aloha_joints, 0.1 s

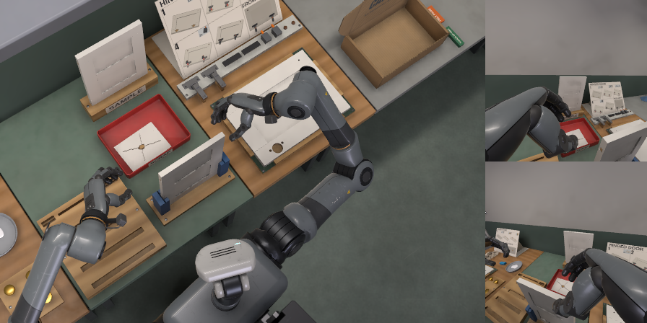R joints -12 75 59 114 -66 90 -142, 359 -300 409, 2 63 -78, 100 -4 0, 45, tips 17 16 124, 26 77 125, 6 77 125, -15 77 121. L joints 56 64 -19 124 -97 65 -108, 435 -12 374, -3 -71 -70, -98 18 -13, 35, tips 17 -21 123, 26 -72 125, 6 -73 124, -15 -72 120. Torso joints 566. Base. Camera -44 216 1929, 19 -30 -94, -70 -71 8
[0.983, 1.111, -0.333, 2.170, -1.693, 1.136, -1.886, 0.37, 0.017, -0.021, 0.123, 0.026, -0.072, 0.125, 0.006, -0.073, 0.124, -0.015, -0.072, 0.120, -0.201, 1.309, 1.027, 1.996, -1.158, 1.567, -2.470, 0.47, 0.017, 0.016, 0.124, 0.026, 0.077, 0.125, 0.006, 0.077, 0.125, -0.015, 0.077, 0.121, 0.566, 0.000, 0.000, 0.000]

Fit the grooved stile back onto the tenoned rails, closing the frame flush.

done
